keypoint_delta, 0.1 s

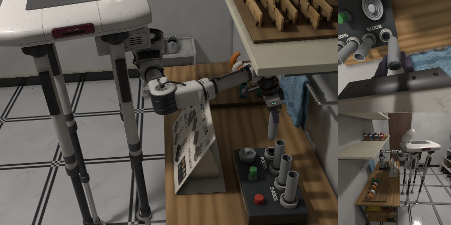R 337 871 1155, 24 97 1, -3 0 100, 34. Base. Camera 1091, -4 58 81, 100 7 0

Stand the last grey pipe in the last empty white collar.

R499514474499500507500501488
